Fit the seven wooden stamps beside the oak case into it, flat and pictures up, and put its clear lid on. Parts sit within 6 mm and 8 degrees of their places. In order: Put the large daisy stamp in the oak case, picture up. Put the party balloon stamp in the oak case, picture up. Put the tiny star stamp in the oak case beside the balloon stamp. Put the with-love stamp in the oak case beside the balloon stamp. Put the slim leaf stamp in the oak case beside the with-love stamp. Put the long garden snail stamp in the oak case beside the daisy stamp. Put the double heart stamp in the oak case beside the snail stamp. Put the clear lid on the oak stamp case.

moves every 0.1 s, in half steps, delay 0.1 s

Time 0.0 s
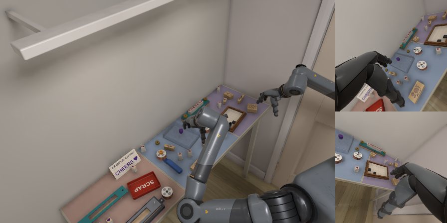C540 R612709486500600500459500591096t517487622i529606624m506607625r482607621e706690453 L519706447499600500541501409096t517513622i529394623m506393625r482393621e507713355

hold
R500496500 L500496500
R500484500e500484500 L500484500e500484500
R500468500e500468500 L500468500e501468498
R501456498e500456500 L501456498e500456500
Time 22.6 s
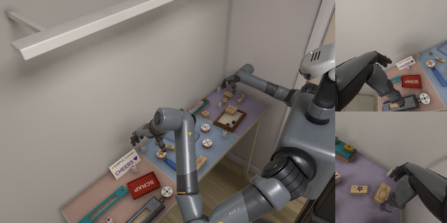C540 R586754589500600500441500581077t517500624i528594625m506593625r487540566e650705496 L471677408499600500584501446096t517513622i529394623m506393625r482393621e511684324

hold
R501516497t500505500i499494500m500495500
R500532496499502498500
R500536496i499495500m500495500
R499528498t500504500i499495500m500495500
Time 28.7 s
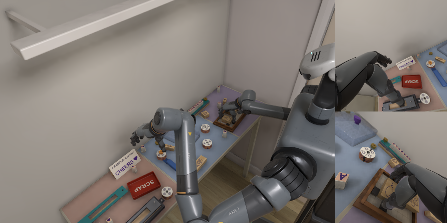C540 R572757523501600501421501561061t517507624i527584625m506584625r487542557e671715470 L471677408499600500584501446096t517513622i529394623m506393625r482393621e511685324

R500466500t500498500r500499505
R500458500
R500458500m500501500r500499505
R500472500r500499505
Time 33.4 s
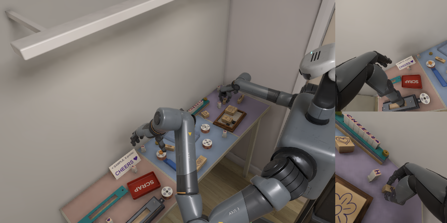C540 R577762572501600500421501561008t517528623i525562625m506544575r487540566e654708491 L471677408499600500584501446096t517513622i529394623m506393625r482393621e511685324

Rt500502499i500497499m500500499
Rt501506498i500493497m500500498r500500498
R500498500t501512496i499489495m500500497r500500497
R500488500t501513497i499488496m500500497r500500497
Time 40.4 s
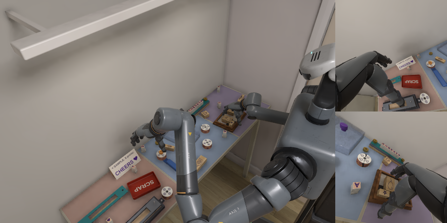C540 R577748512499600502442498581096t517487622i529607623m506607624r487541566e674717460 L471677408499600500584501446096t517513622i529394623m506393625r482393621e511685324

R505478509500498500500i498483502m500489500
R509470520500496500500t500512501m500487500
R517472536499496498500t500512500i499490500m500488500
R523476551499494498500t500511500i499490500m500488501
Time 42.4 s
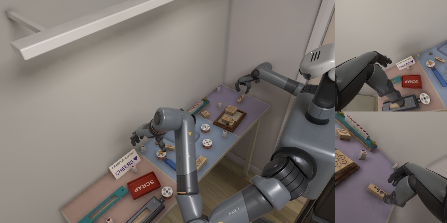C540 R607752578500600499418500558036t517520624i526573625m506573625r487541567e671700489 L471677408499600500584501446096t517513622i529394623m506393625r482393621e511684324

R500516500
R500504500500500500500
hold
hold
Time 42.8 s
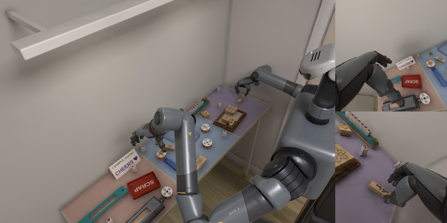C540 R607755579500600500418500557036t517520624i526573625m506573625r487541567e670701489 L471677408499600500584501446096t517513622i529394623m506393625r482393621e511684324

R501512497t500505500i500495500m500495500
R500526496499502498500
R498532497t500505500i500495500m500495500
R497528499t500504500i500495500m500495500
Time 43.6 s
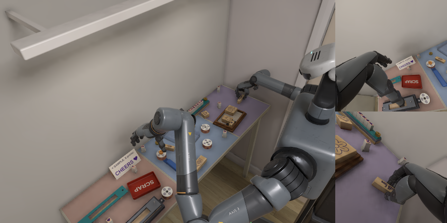C540 R607762578501600499418501558017t517529624i525563625m506562625r487541567e668703489 L471677408499600500584501446096t517513622i529394623m506393625r482393621e511684324

Rt500500499m500499500
Rt500505498i500498499m500498498r500500499
Rt501511497i500496498m500496498r500500497
R502498499t501515496i500495498m500494497
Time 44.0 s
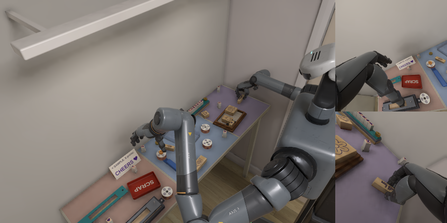C540 R607762578501600499419501558015t517529623i525561625m506561624r487541566e668703489 L471677408499600500584501446096t517513622i529394623m506393625r482393621e511684324

R502488499r500500497
R500474500i499494498r500500497
R500460500r500500497
R499452498r500500497
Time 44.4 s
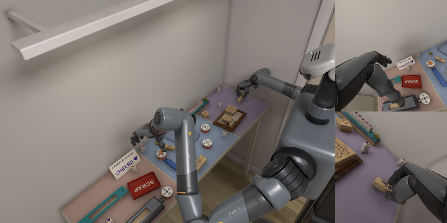C540 R607757578501600500419501558014t517530623i525561625m506561624r487541562e670702489 L471677408499600500584501446096t517513622i529394623m506393625r482393621e511684324

R495442496
R491438489t502512497r500500497
R473442470
R455452448
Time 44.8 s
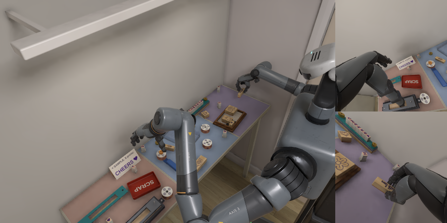C540 R604745575500600500419501558014t517530623i525561624m506561624r487541559e673699489 L471677408499600500584501446096t517513622i529394623m506393625r482393621e511684324

R444468433500502500500r500501498
R436484426
R432494424498502501500
R432498424r500502499
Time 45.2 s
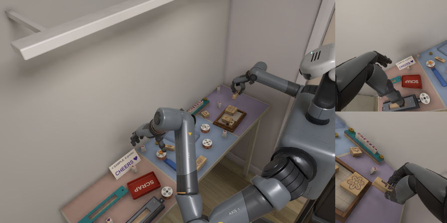C540 R590740559500600500420500559014t517530623i525561625m506561624r487542557e674701486 L471677408499600500584501446096t517513622i529394623m506393625r482393621e511684324

R435502425500502500500
R437504428
R443506434
R449510442
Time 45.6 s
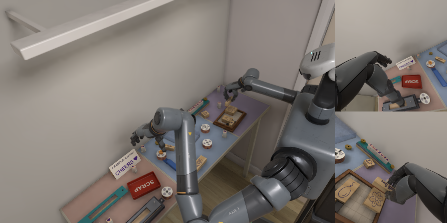C540 R578740545500600500420500560014t517530623i525561625m506561624r486543556e672705484 L471677408499600500584501446096t517513622i529394623m506393625r482393621e511684324

R457516451
R469524463498502501500
R482530478
R492530491500500500500
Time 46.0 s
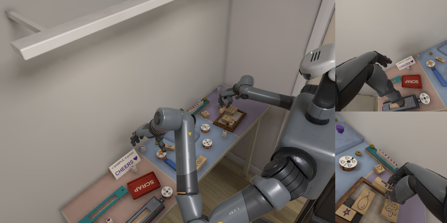C540 R569745535500600500421500561014t517530623i525561625m506561624r486543556e668710481 L471677408499600500584501446096t517513622i529394623m506393625r482393621e511684324

R498518497
R500506500
hold
R500500500
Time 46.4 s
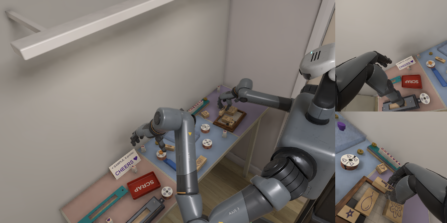C540 R569748535500600500421500561014t517530623i525561625m506561624r486543556e668711481 L471677408499600500584501446096t517513622i529394623m506393625r482393621e511684324

R500500500
R500508500499498503500
R503516501499498505500
R503516501
R502512499
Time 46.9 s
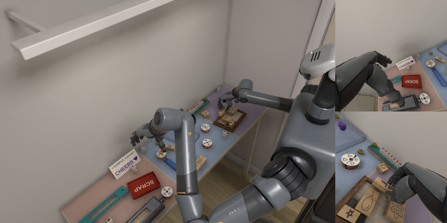C540 R569750535498600499420499560014t517530623i525561625m506561624r486543556e668711479 L471677408499600500584501446096t517513622i529394623m506393625r482393621e511684324

R499512498
R500514500
R501518502
R503522501
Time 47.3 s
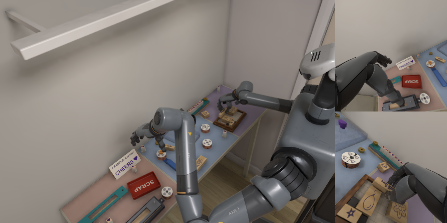C540 R569753535498600499420499560014t517530623i525561625m506561624r486543556e668712479 L471677408499600500584501446096t517513622i529394623m506393625r482393621e511684324

R502522499
R500520500
R501514502
R500506500
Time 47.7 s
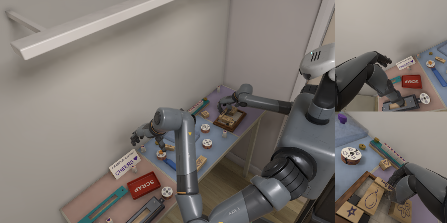C540 R569758535498600499420499560014t517530623i525561625m506561624r486543556e668713478 L471677408499600500584501446096t517513622i529394623m506393625r482393621e511684324

R500502500
hold
hold
R500500500t500509498i500495499m500496499
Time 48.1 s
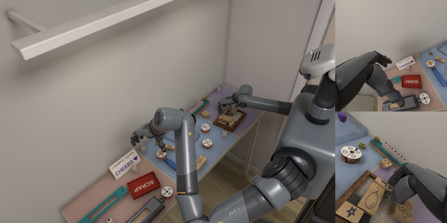C540 R569758535498600499420499560014t517530623i525561625m506561624r486543556e667713478 L471677408499600500584501446096t517513622i529394623m506393625r482393621e511684324

R500502500t500503499i500498499m500499499
Rt500499500i500501500m500501500
Rt500499500m500501500
R500496500t500498500i500502500m500502500
R500490500t500498500i500503500m500503500
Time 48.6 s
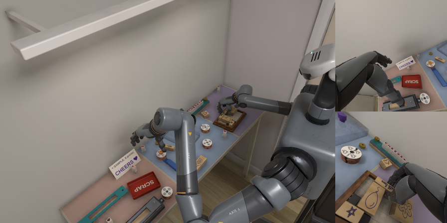C540 R569758535498600499420499560018t517529623i525563625m506563624r486543556e667713478 L471677408499600500584501446096t517513622i529394623m506393625r482393621e511684324

R500478500t500497500m500503500
R500468500t500499500i500503500m500503500r500499503
R502458499r500499505
R502458499r500499505
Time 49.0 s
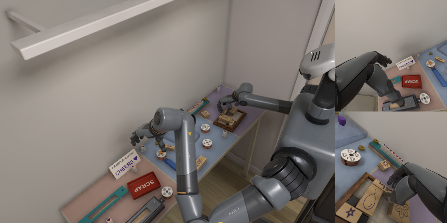C540 R569754535498600499420499560023t517526623i525566625m506566624r486543557e668712479 L471677408499600500584501446096t517513622i529394623m506393625r482393621e511684324

R500472500i500501500m500501500r500499505
Rr500499505
Rr500499504
Rr500499503
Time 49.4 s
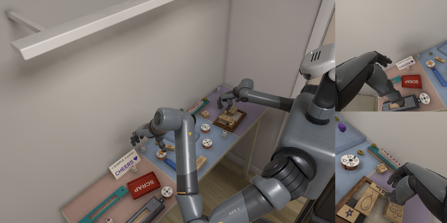C540 R569748535498600499420499560024t517526623i525567625m506567624r487541564e668711480 L471677408499600500584501446096t517513622i529394623m506393625r482393621e511684324

hold
Rt500496501i501506501m500496498
Rt500484502i502518503m500484487
Rt500471501i503527502m500480471
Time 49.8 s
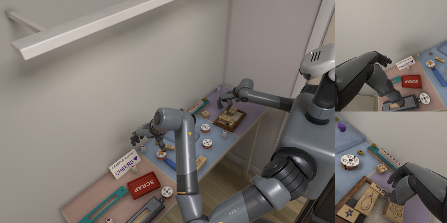C540 R569748535498600499420499560030t517521625i526575626m506561620r487540566e668711480 L471677408499600500584501446096t517513622i529394623m506393625r482393621e511684324

Rt501468498i503528498m500483460
Rt500476496i502520496m500493467
Rm500497484
Rm500499494
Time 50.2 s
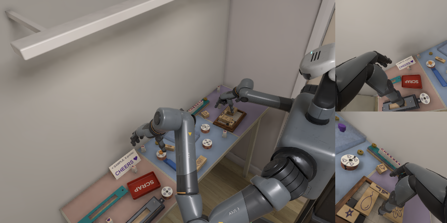C540 R569748535498600499420499560068t517489622i529604624m506544578r487540566e668711480 L471677408499600500584501446096t517513622i529394623m506393625r482393621e511684324

Rm500500497
hold
hold
R494484494500498500500t500511502i499495502
R485468490i499490501
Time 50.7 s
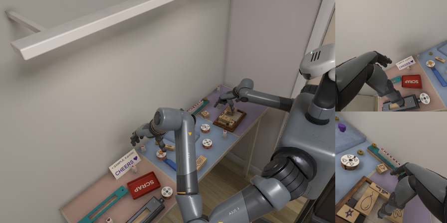C540 R569747535498600499420499560068t517490622i529604624m506544575r487540566e668710480 L471677408499600500584501446096t517513622i529394623m506393625r482393621e511684324

R470466481t500509501i499489501
R454472469500498500500t500504500i499496500
R438480458502496499500t501500500
R427486450502496499500t500505501i500495501m500500499r500500499
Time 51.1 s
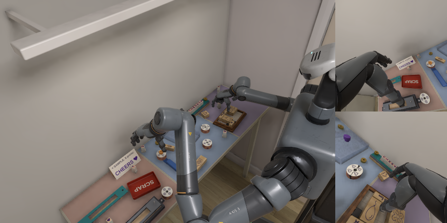C540 R559741528498600500419499558054t517499624i528595625m506544575r487540566e662712484 L471677408499600500584501446096t517513622i529394623m506393625r482393621e511684324

R418494444499496498500t500501500i500499500r500500501
R412498441499496498500t500502500i500499500r500500501
R409498440500494500500t500506500i500496500m500500498r500500499
R410500437500494500500t500512501i499489501m500500497r500500497
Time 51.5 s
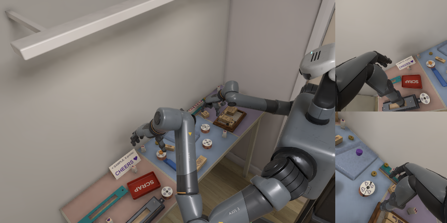C540 R540740516499600499417500556049t517502624i528592626m506544574r487540567e646715486 L471677408499600500584501446096t517513622i529394623m506393625r482393621e511684324

R410500437500494500500t500498500i500501500m500500501r500499500
R411500439r500500501
R411500439500496500500t500492499i501506499
R411500439500494500500
